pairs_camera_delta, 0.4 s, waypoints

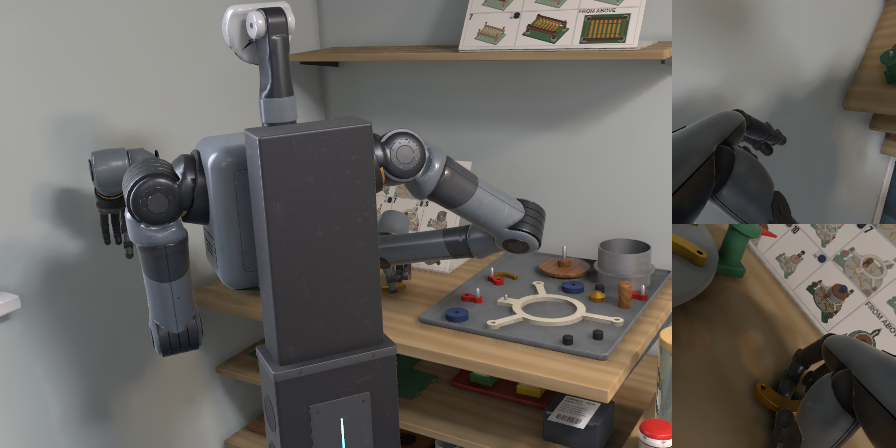R 145 166 1973, 6 96 29, 20 -29 94, 1, tips 17 33 107, 25 57 108, 6 44 69, -13 40 61. L -454 46 1713, 7 96 28, 35 25 -91, 96, tips 17 13 122, 29 -106 123, 6 -107 125, -18 -107 121. Base. Camera 1530, -7 -96 -29

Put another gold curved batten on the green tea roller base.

R: position x=+0 y=-10 z=-4 rotation rx=-0.3 ry=+0.1 rz=+0.0 grip=-1 thumb thumb_x=+1 thumb_y=+4 thumb_z=-1 index index_x=+0 index_y=-6 index_z=-2 middle middle_x=+0 middle_y=+0 middle_z=-4 ring ring_x=+0 ring_y=+1 ring_z=-4 | L: position x=+0 y=+0 z=+0 | base forward=+0 left=+0 turn_left=+0.0
